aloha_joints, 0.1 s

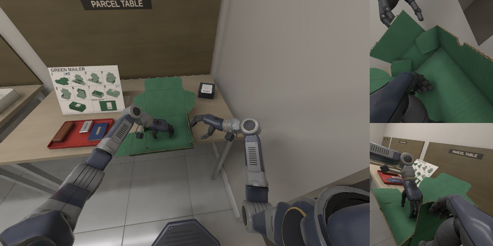R joints 30 20 -18 97 63 -78 -35, 511 -119 951, 14 52 -84, 72 52 45, 60, tips 15 9 124, 21 85 125, 4 84 125, -12 85 122, -27 87 109. L joints 18 52 -50 53 71 -73 -73, 584 64 837, 11 0 -99, -5 100 -1, 69, tips 15 -4 124, 19 -85 125, 4 -91 125, -12 -92 122, -27 -91 108. Torso joints 588. Base. Head -6 47. Camera 110 -9 1449, 68 -8 -73, -11 -99 0
[0.310, 0.914, -0.875, 0.933, 1.235, -1.281, -1.275, 0.72, 0.015, -0.004, 0.124, 0.019, -0.085, 0.125, 0.004, -0.091, 0.125, -0.012, -0.092, 0.122, -0.027, -0.091, 0.108, 0.515, 0.352, -0.322, 1.694, 1.099, -1.364, -0.608, 0.63, 0.015, 0.009, 0.124, 0.021, 0.085, 0.125, 0.004, 0.084, 0.125, -0.012, 0.085, 0.122, -0.027, 0.087, 0.109, 0.588, 0.000, 0.000, 0.000, -0.112, 0.821]

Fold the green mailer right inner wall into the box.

[0.301, 0.905, -0.880, 0.905, 1.233, -1.271, -1.295, 0.77, 0.015, -0.003, 0.124, 0.021, -0.091, 0.125, 0.004, -0.091, 0.125, -0.012, -0.092, 0.122, -0.028, -0.094, 0.107, 0.454, 0.410, -0.278, 1.596, 1.155, -1.395, -0.750, 0.63, 0.015, 0.009, 0.125, 0.021, 0.085, 0.125, 0.004, 0.084, 0.125, -0.012, 0.085, 0.122, -0.027, 0.087, 0.109, 0.587, 0.000, 0.000, 0.000, -0.112, 0.821]
